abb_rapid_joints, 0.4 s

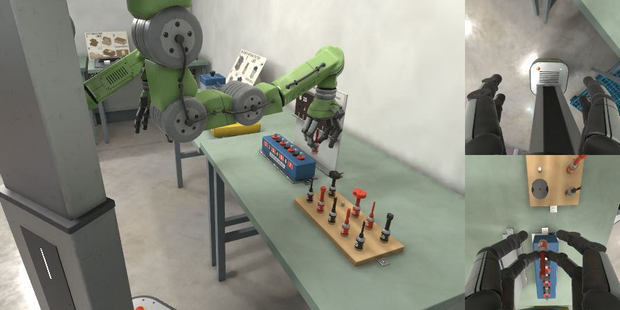R joints 26 4 74 32 124 142 -43, 513 -415 163, 0 -1 -100, -78 62 0, 45, tips 18 -31 147, 18 30 147, -18 13 143, -18 -12 143. L joints -27 -65 95 86 112 157 -131, 307 83 167, 0 0 -100, 0 -100 0, 126, tips 18 74 147, 18 -74 147, -18 -74 147, -18 74 147. Torso joints 748. Base. Camera -438 -663 588, 77 46 -44, 52 -86 0
T_ROB_R: MoveAbsJ [26.4,3.8,74.0,31.9,124.4,141.6,-43.1], vmax, fine, tool0;
T_ROB_R: g_MoveTo 44.8;
T_ROB_R: Set_thumb [18.4,-30.7,146.5];
T_ROB_R: Set_index [18.4,30.1,146.7];
T_ROB_R: Set_middle [-18.4,12.7,142.9];
T_ROB_R: Set_ring [-18.4,-12.4,142.7];
T_ROB_L: MoveAbsJ [-26.9,-65.3,95.5,86.1,111.7,157.4,-131.3], vmax, fine, tool0;
T_ROB_L: g_MoveTo 126.1;
T_ROB_L: Set_thumb [18.4,74.0,146.6];
T_ROB_L: Set_index [18.4,-74.1,146.5];
T_ROB_L: Set_middle [-18.4,-74.1,146.5];
T_ROB_L: Set_ring [-18.4,74.1,146.5];
Set_torso [748.0];
Set_base [0.0,0.0,0.0];

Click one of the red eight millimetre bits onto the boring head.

T_ROB_R: MoveAbsJ [15.2,13.1,63.9,32.2,125.8,140.2,-30.7], vmax, fine, tool0;
T_ROB_R: g_MoveTo 44.9;
T_ROB_R: Set_index [18.4,30.4,146.8];
T_ROB_R: Set_middle [-18.4,-0.8,136.2];
T_ROB_R: Set_ring [-18.4,1.2,136.0];
T_ROB_L: MoveAbsJ [-26.9,-65.4,95.5,86.1,111.8,157.4,-131.4], vmax, fine, tool0;
Set_base [-0.1,-0.2,0.0];
